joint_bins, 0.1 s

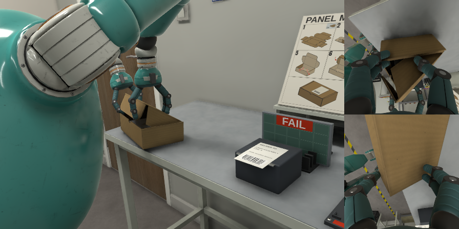R joints 132 28 -108 100 118 -57 99, 382 59 921, -3 1 -100, 97 -23 -4, 91, tips 0 -55 146, 12 53 146, -12 53 146. L joints 75 87 -69 111 -66 61 13, 425 253 888, -4 -44 -90, 94 -32 11, 52, tips 0 36 147, 12 -32 147, -12 -33 147. Torso joints 450. Base. Camera -134 -676 1192, 61 73 -31, 75 -66 -9

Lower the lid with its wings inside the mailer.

132 125 123 130 124 133 133 179 128 128 128 128 128 128 128 129 128 127 130 129 122 132 132 120 86 128 128 128 128 128 128 128 128 128 128 128 128 128
